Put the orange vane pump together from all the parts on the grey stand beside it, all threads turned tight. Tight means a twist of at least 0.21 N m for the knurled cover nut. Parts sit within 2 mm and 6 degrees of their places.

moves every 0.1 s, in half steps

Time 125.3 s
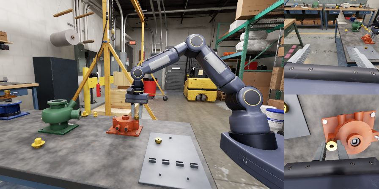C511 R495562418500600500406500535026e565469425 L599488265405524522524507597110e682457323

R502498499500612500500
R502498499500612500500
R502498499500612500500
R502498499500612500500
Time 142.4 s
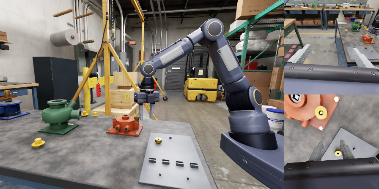C511 R507558402500600500587500549043e574458406 L599488265405524522524507597110e682457323

R523508473500416500500
R524506470500416500500
R524506470499416498500
R522508471499416498500
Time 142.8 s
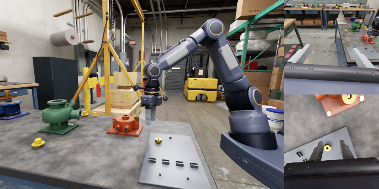C511 R512559396500600500542500591043e576457408 L599488265405524522524507597110e682457323

R523508473500416500500
R525508472500414500500
R523508473500416500500
R521512472500418500500
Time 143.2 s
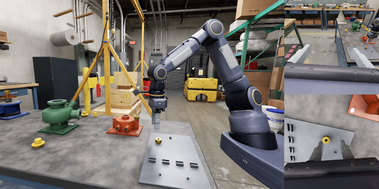C511 R517562390500600500479500598043e577457411 L599488265405524522524507597110e682457323

R522518474500424500500
R517534481500446500500
R510546490498468501500
R505532497499488498500
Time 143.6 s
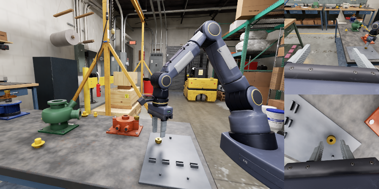C511 R520569386500600500447500585043e574459411 L599488265405524522524507597110e682457323

hold
R500500500500500500500
hold
R502502499
R503512501
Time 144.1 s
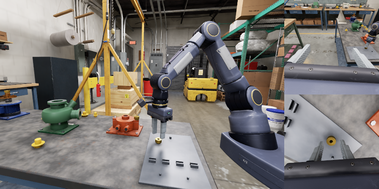C511 R519570386500600500446500584043e572459410 L599488265405524522524507597110e682457323

R504524500
R504530500
R502528499
R500518500
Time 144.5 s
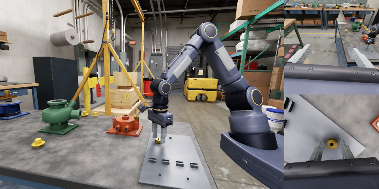C511 R520576386500600500447500585043e569461409 L599488265405524522524507597110e682457323

hold
hold
R503498501498500501460
R503498501498500501460
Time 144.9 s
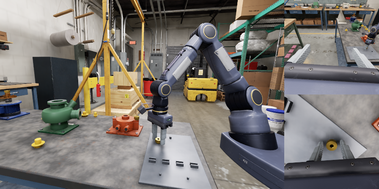C511 R520577386500600500447500585043e569462409 L599488265405524522524507597110e682457323

R501498502501500502460
hold
R502498499500500500471
hold
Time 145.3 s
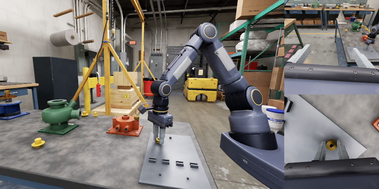C511 R520577386500600500447500585027e569461409 L599488265405524522524507597110e682457323

hold
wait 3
R500470500
R496442505500494500500
R480428517500472500500
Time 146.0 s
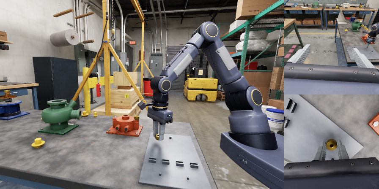C511 R519571386500600500445500584027e572459410 L599488265405524522524507597110e682457323

R460432530500450500500
R442448543500430500500
R433470548500420500500
R428480551500414500500
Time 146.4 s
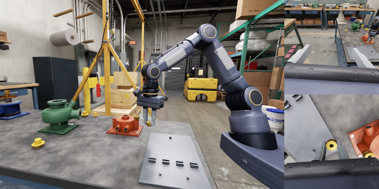C511 R508560394500600500413500549027e572461416 L599488265405524522524507597110e682457323

R427480554500412500500
R431482552501414502500
R428482551499414503500
R428484551500414500500
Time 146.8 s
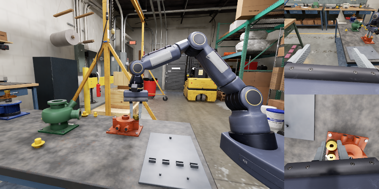C511 R492556406500600500401500487027e563469421 L599488265405524522524507597110e682457323

R429488553500412500500
R430492550499414503500
R428492551499416503500
R431492549501418502500
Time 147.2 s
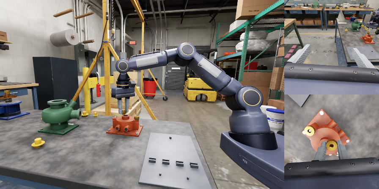C511 R476554417501600499428500430027e552482424 L599488265405524522524507597110e682457323

R438496545501426502500
R456510532501446502500
R474522520501466502500
R489516509501484502500
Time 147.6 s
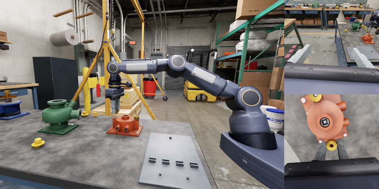C511 R466557424501600500463500407027e544495423 L598488265405524522524507597110e682457323

hold
hold
hold
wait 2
R502496496
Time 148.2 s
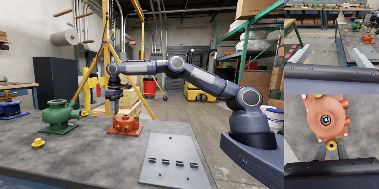C511 R465558425500600500465500406027e543496423 L599488265405524522524507597110e682457323

hold
R502496499
hold
hold
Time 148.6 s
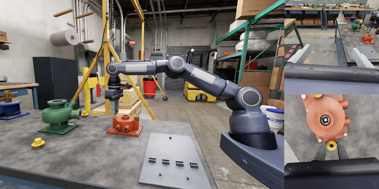C511 R465557425500600500465500406027e543496423 L598488265405524522524507597110e682457323

R502504499500494500500
R502510499498488501500
R503512501
R503510501500498500500
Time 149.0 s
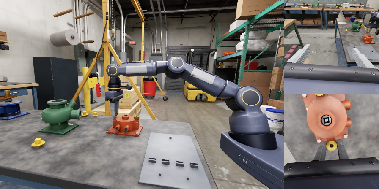C511 R465560425500600499470500405027e544496423 L598488265405524522524507597110e682457323

R502510499
R502512499
hold
hold
hold
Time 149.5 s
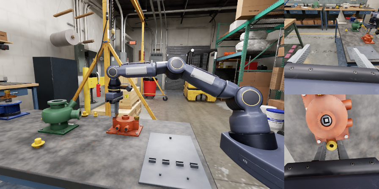C511 R465561425500600500470500405027e543497423 L599488265405524522524507597110e682457323

R502504499500548500500
R502504499500598500500
R502504499500618500500
R502504499500618500500
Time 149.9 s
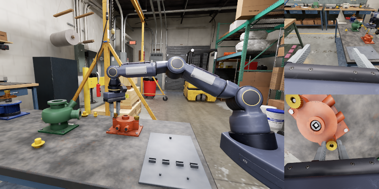C511 R465561425500600500424500435027e543496422 L599488265405524522524507597110e682457323

R502502499500622500500
R501502497500618500500
R501502497500622500500
R501502497500620500500
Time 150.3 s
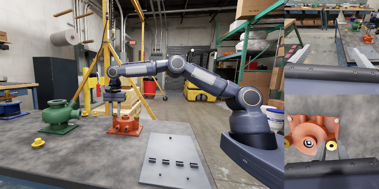C511 R465561425500600500402500518027e543495420 L599488265405524522524507597110e682457323

R499502498500622500500
R499502498500622500500
R500502500500620500500
R500502500500620500500
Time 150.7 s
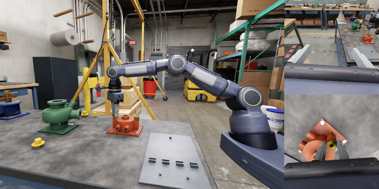C511 R466561425500600500453500588027e543494418 L599488265405524522524507597110e682457323

R500502500500620500500
R500502500500618500500
R500502500500618500500
R500502500500622500500
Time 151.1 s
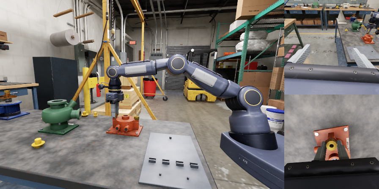C511 R466562425500600500538500592027e543493416 L599488265405524522524507597110e682457323

R500502500500620500500
R500502500500622500500
R500502500502620499500
R501502502502622499500
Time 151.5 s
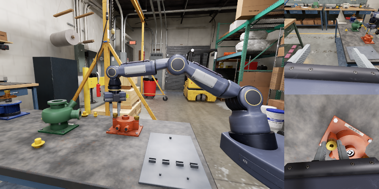C511 R465562424500600500596500528027e542494413 L599488265405524522524507597110e682457323

R501502502501620502500
R501502502501622502500
R501500502502620499500
R503500501502622499500
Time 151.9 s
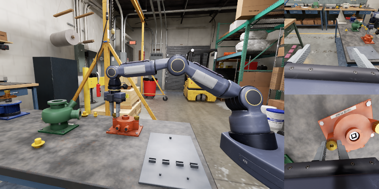C511 R465562425500600500582500443027e542494411 L599488265405524522524507597110e682457323

R503500501500620500500
R503502501500610500510
R503500501500568500507
R502500499500528500500
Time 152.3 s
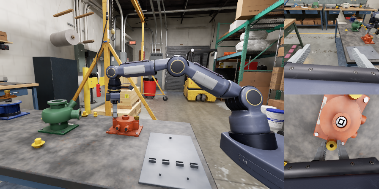C511 R465562425500600499523499403027e541494409 L599488265405524522524507597110e682457323

hold
hold
hold
R503498501
hold
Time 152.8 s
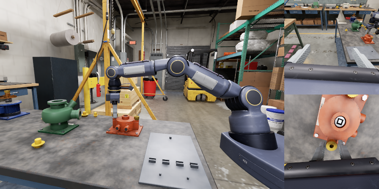C511 R465562425500600500520500402034e541494409 L599488265405524522524507597110e682457323

hold
hold
R502498499500450500500
R502498499500402500500
R503498501500382500500
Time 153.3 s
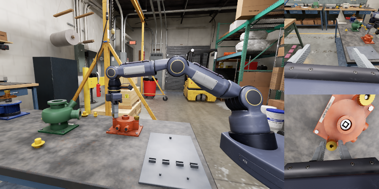C511 R465562424501600500553499415034e541494410 L599488265405524522524507597110e682457323

R503496501500382500500
R503496501500380500500
R500498500500380500500
R502498499498382501500
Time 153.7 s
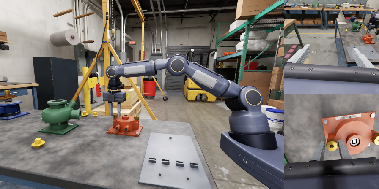C511 R465562425501600500599500487034e542494412 L599488265405524522524507597110e682457323

R502498499498382501500
R503498501500382500500
R502498499500380500500
R502498499500382500500
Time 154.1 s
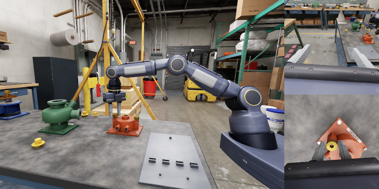C511 R465562425500600500573500568034e542494414 L599488265405524522524507597110e682457323

R503498501500382500500
R503498501500384500500
R502498499500382500500
R502498499500382500500
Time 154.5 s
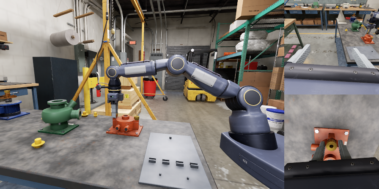C511 R465562425500600500494500600034e543494416 L599488265405524522524507597110e682457323

R502498499498382501500
R503498501498380501500
R502498499500380500500
R502496499501380502500
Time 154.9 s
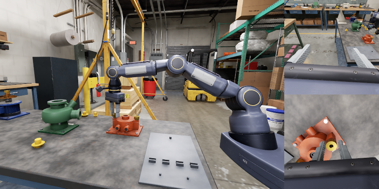C511 R465562425500600500419500559034e543494419 L599488265405524522524507597110e682457323

R503498501500380500500
R503498501500382500500
R502498499500384500500
R502498499500384500500
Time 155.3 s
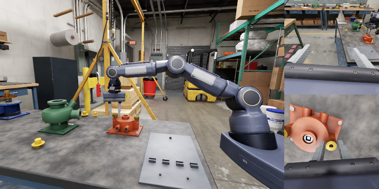C511 R465562425500600500404500474034e543495421 L598488265405524522524507597110e682457323

R502498499500384500500
R502498499498382501500
R502498499498388501484
R503498501500432500500
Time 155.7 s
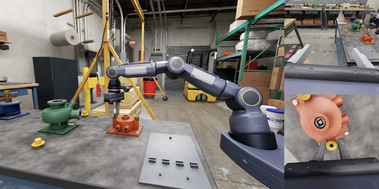C511 R465562425500600499456500410034e543496423 L599488265405524522524507597110e682457323

R503498501500474500500
hold
hold
hold
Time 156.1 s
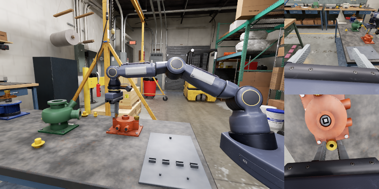C511 R465562425501600500467500406027e543497423 L599488265405524522524507597110e682457323

R502498499501508502500
R502498499501548502500
R502498499500592500500
R502498499500616500500
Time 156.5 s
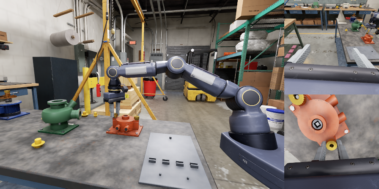C511 R465562425500600500428500430027e543496422 L599488265405524522524507597110e682457323

R502498499500620500500
R502498499500618500500e499498498
R502498499500616500500
R502498499500616500500
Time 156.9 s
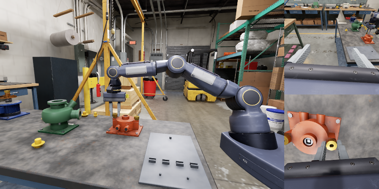C511 R465562425500600500401500511027e543495421 L599488265405524522524507597110e682456323

R502498499500620500500
R501498497500620500500
R499498498500616500500
R499498498500618500500
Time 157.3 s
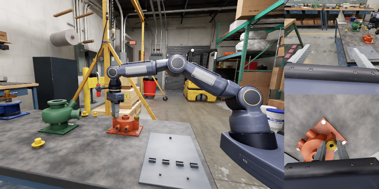C511 R466562425500600500445500584027e543494419 L599488265405524522524507597110e682456323

R499498498500616500500
R500498500500620500500
R500498500501618502500
R500498500501616502500
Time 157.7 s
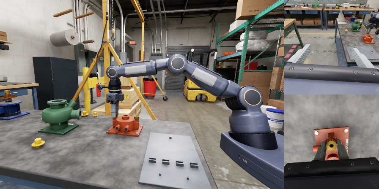C511 R466562425500600500529500596027e543493416 L599488265405524522524507597110e682456323

R500498500500618500500
R500498500500620500500
R500498500501616502500
R500498500503618501500
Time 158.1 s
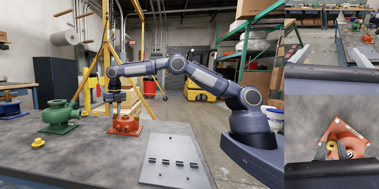C511 R465562424500600500592500538027e542493414 L599488265405524522524507597110e682456323

R501498502500620500500
R501498502500620500500
R501498502502616499500
R501498502502618499500
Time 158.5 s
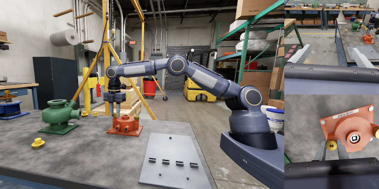C511 R465562424501600500588499453027e542494412 L599488265405524522524507597110e682456323

R501498502502620499500
R503498501501620502500
R503498501501608502510
R503498501500568500507
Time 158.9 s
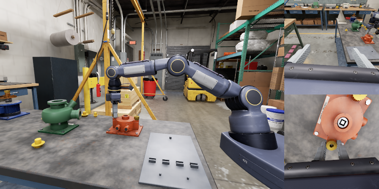C511 R465562425500600500526500403027e542493409 L598488265405524522524507597110e682456323

R503498501502526499500
hold
hold
hold
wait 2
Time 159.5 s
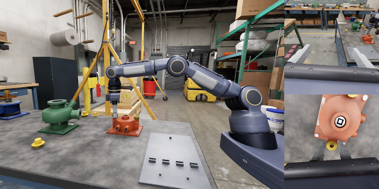C511 R465562425500600500520500402034e541494409 L599488265405524522524507597110e682456323

R502498499498450501500
R502498499498402501500
R503498501500384500500
R503498501500382500500
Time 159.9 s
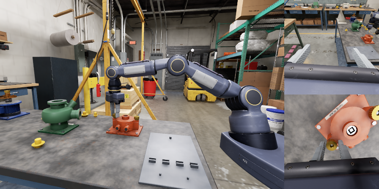C511 R465562425500600500577500437034e542493410 L599488265405524522524507597110e682456323

R502498499500382500500
R502498499500380500500
R502498499500380500500
R503498501500380500500
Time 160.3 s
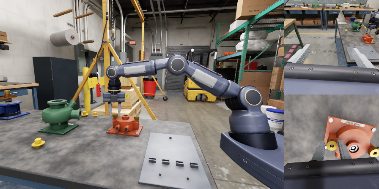C511 R465562425500600500598500520034e542493413 L599488265405524522524507597110e682456323

R503498501500382500500
R502498499500382500500
R502498499500382500500
R503498501500382500500
